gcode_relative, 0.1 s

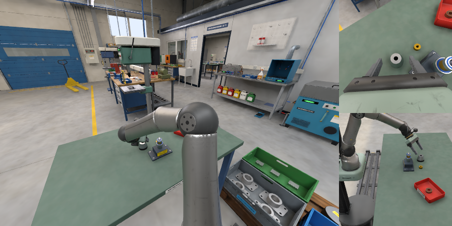R 607 -48 81, 55 -40 -74, -59 -81 0, 77. Camera 12 102 568, 76 -46 -45, -52 -85 0

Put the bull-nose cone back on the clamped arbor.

G91 G1 X0.1 Y-0.6 Z-1.5
